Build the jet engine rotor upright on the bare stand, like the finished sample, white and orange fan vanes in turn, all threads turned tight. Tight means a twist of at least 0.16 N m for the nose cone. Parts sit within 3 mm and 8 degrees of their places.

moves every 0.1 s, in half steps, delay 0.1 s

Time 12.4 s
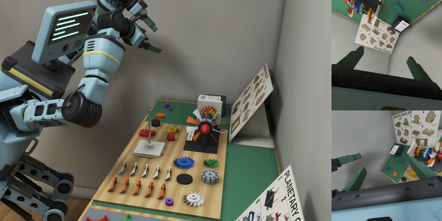C523 R489567572559544567551543426110e437604490 L489562620571570508489500599110e415571665

R499592554467504512500
R496598543466502514500
R493594532469502513500
R490586524471502512500
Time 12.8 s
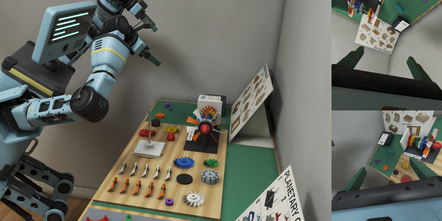C523 R489587583556564552545528416110e441603499 L489562620571570508489500599110e415571665

R490580520472502510500
R488570514475500510500
R489562512478500507500
R489556508479502505500
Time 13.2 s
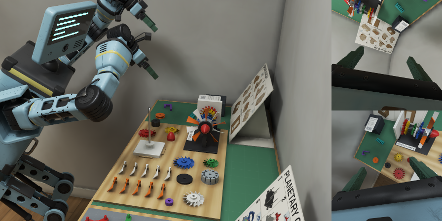C523 R487603587552577537543515411110e444604504 L489562620571570508489500599110e415571665

R490548506481502506500
R491538504484500505500
R492532503487500503500
R495526502490500502500
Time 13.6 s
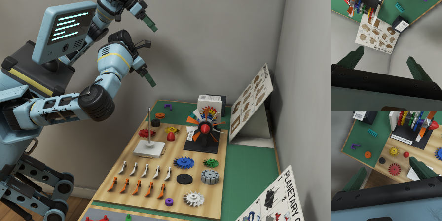C523 R485613588549583527542504409110e445605508 L489562621571570508489500599110e415571665

R496520500492500503500
R497514501495500502500
hold
hold
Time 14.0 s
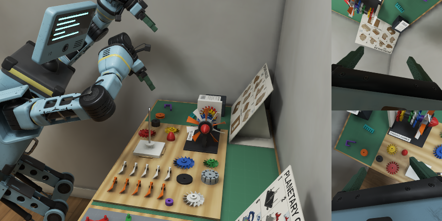C523 R484617588548585522542500409110e446606509 L489562620571570508489500599110e415571665

R498502499500500500460
R498516499500500500460
R500536500500500500460
R502566501500500500460
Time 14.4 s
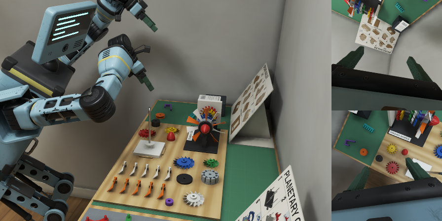C523 R483619588548585522542500409085e446607508 L489562620571570508489500599110e415571665

R500592500500502500464
R500606500e502552479
R500608500
R498606499
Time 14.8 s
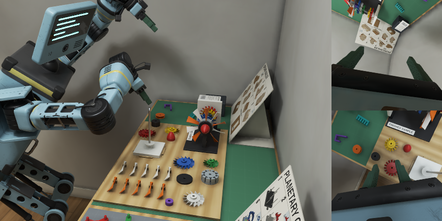C523 R484642588549585522541500409042e447619504 L489562620571570508489500599110e415572665

R498598499
R500576500
R500548500
R500524500
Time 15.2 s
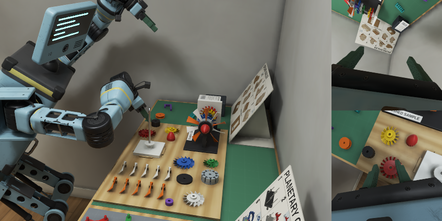C523 R484657588549585522541500409042e446627502 L489562620571570508489500599110e415572665

hold
hold
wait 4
R502498501
hold
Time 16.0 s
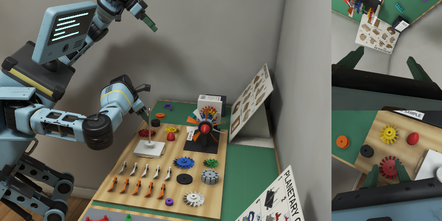C523 R484659588549585522541500409042e446629502 L489562620571570508489500599110e415572665

hold
hold
R501514498499500502492
R502530496
R505544496
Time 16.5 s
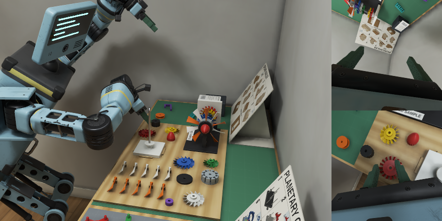C523 R484660588548585522541500409034e446629502 L489562620571570508489500599110e415572665

R505546496502500501500e495520493
R504540497e495514488
R501530498e496512494
R500516500
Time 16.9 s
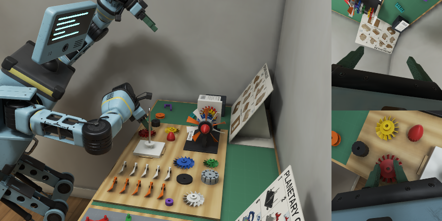C523 R485669587548585522541501409034e445633500 L489562620571570508489500599110e415571665

R500504500
hold
R500500500500500500466
hold
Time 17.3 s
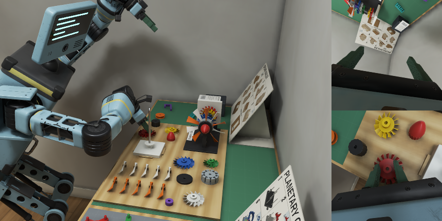C523 R485671587548585522541501409034e445634500 L489562620571570508489500599110e415571665

hold
hold
hold
hold
R500484500
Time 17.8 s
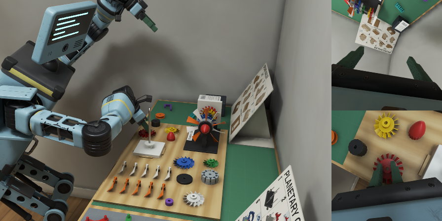C523 R485671587548585522541501409020e445634500 L489562620571570508489500599110e415571665

R500464500
R499436493
R497412485
R493400474
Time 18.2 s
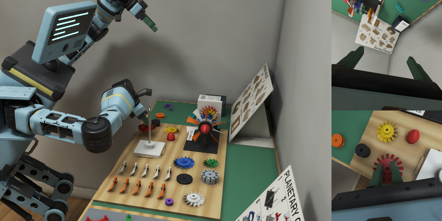C523 R485661586548585522541501409020e446631500 L489562621571570508489500599110e415571665

R491398469
R491398464498500499500e488444480
R492400462e486446479
R491402457e484448478
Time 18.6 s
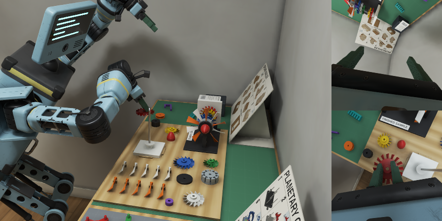C523 R483639579548585522541500409020e444620497 L489562620571570508489500599110e415571665

R489406452
R488418449
R488438449
R492462462
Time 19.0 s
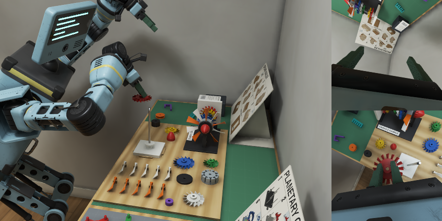C523 R480620569548585522541500409020e440611492 L489562620571570508489500599110e415571665

R495480475
R491484464
R487482442
R482494421
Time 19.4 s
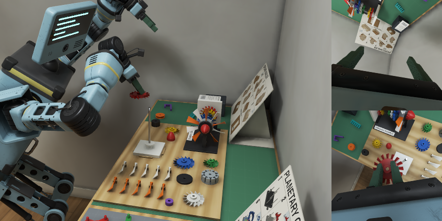C523 R478615561548585522541500409020e436609487 L489562621571570508489500599110e415571665

R479510413
R484520431
R489518456
R494510481
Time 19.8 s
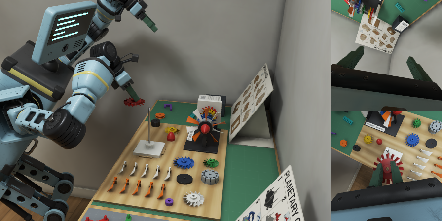C523 R474617545548585522541500409020e427613474 L489562620571570508489500599110e415571665

hold
hold
R502500501
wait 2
R509502505
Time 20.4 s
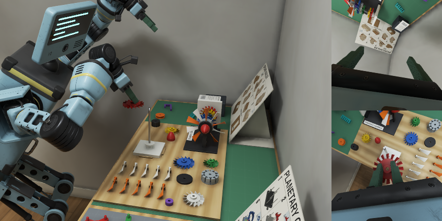C523 R474618544548585522541500409020e426614472 L489562620571570508489500599110e415571665

R521502511
R537504519
R549506523e520496522
R553506525
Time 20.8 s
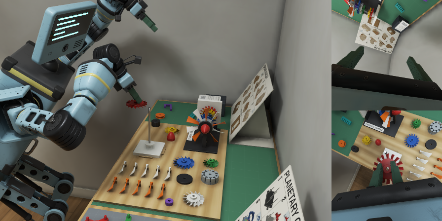C523 R478618546548585522541500409020e428614475 L489562620571570508489500599110e415571665

R549504523
R535510516
R520512506501500498500
R506508501
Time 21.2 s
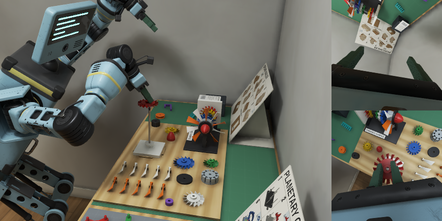C523 R488620551547585522541500409020e433614480 L489562621571570508489500599110e415571665

hold
R500500500
hold
hold
R500504500
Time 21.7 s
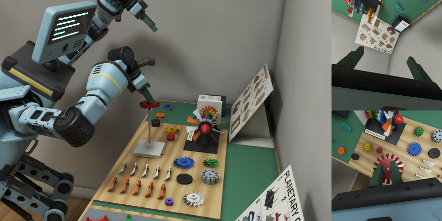C523 R489621551548585522541500409020e433614480 L489562620571570508489500599110e415571665

R499508502
R499510502
R499510502
R500510500
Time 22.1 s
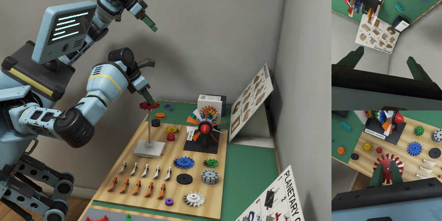C523 R489622551548585522541500409020e433615480 L489562620571570508489500599110e415571665

R500512500
R500512500
R500512500
R500512500
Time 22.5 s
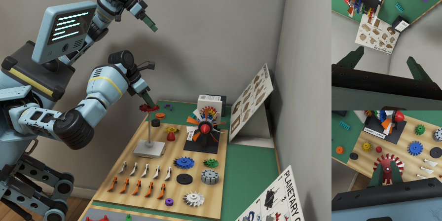C523 R489625551548585522541500409020e433616479 L489562620571570508489500599110e415571665

R500512500
R500508500
hold
hold
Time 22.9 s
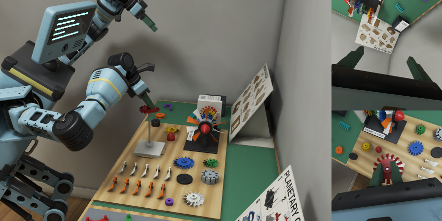C523 R489626551549584522541500409020e432617479 L489562620571570508489500599110e415571665

hold
R497506501
hold
hold
R500500500
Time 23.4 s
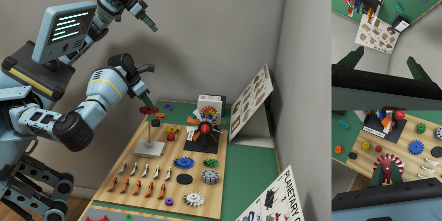C523 R489627551548585522541500409020e432617479 L489562620571570508489500599110e415571665

R500500500
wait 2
R500516500
R500534500
R500562500
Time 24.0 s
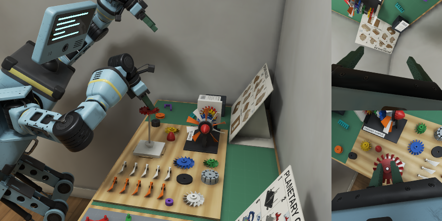C523 R489628551548585522541500409020e432618478 L489562620571570508489500599110e415571665

R500586500
R500600500
R500600500e483540480
R500588500e484530483
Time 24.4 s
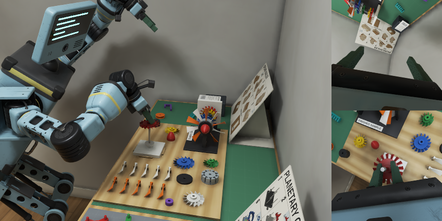C523 R489645551548585522541500409020e430626475 L489562620571570508489500599110e415571665

R500576500
R500550500
R500528500500500500516
R500510500
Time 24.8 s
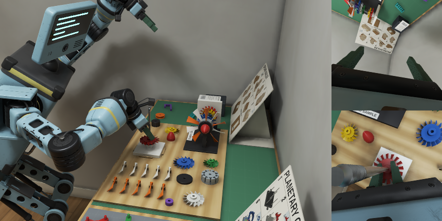C523 R489662551548585522541500409020e427632473 L489562620571570508489500599110e415571665

R500504500
hold
hold
hold
R489492495500504500500
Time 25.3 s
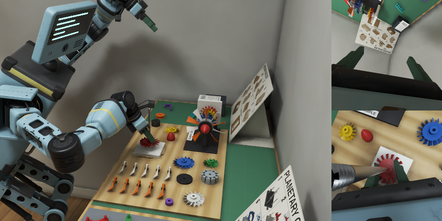C523 R489663551548585522541500409036e427633473 L489562620571570508489500599110e415571665

R475484487500506500500
R456472480500510500500
R446466483500514500506
R452472509500518500500
